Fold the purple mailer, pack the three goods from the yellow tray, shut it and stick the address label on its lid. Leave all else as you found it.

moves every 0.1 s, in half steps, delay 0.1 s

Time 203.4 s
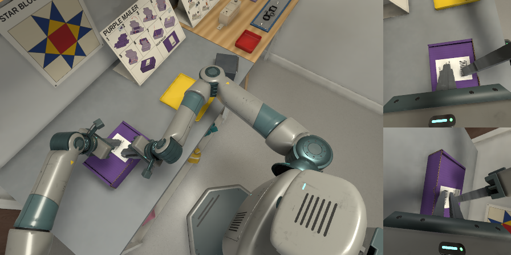C566 R435707314428567516443429540013e524671377 L428709326523591534582501443000e414639218

R515456490 L488448489e503478493
R515458490 L486452490e503482493
R513474491
R506490498
hold
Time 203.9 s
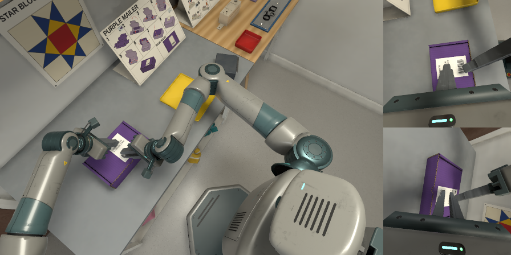C566 R437702313428568516442429540014e523667377 L426703324523591534582500443000e414636216

hold
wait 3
L503498501
L504498502
hold
hold
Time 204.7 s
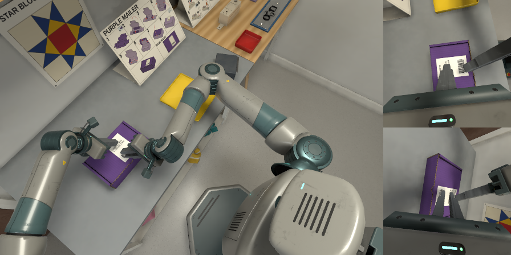C566 R437701313429568516442429540014e523666377 L426702324523591534582500443000e414635216

hold
hold
R518484524500500500526 L486480468500500500540
R535468551 L471460435
R551452579 L454440403
R562446591 L448432388
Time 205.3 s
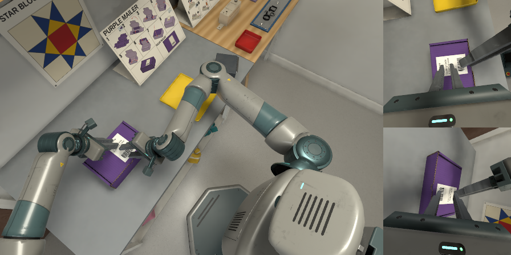C566 R439700316429568516442429541040e526665379 L424700321523591534582500443034e414635213

R566444598 L444430381
R567442602e615462567 L440428383e506486402
R565442603 L446434392e509484414
R564442602 L454444408
R559448591 L472464437
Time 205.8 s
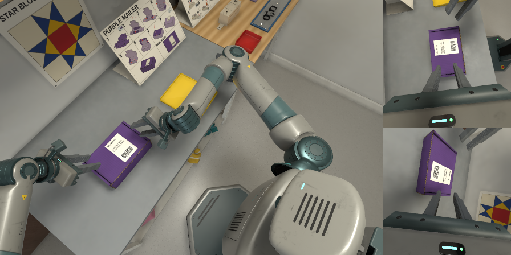C566 R451689335428568516442429540040e546658393 L413687298523591534582500443040e414632192

R549456576 L485480467
R534472550
hold
hold
hold
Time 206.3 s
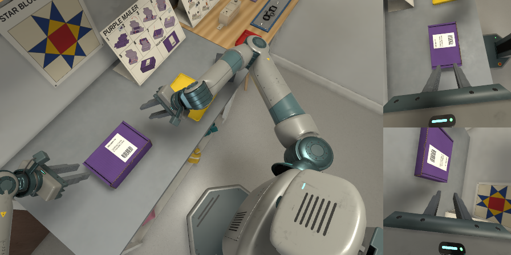C566 R459682349429568516442429541040e563655399 L409682291524591534582500443040e415631186

hold
hold
hold
hold
hold
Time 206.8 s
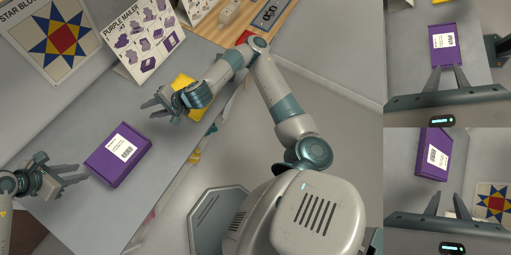C566 R459681349429568516442429540040e563654399 L409682291524591533582500443040e415631186

hold
hold
hold
hold
hold
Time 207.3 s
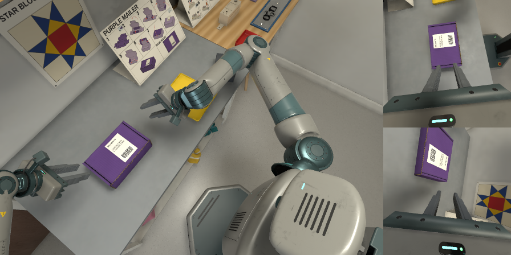C566 R459681349429568516442429540040e563654399 L409682291524591533582500443040e415631186

done
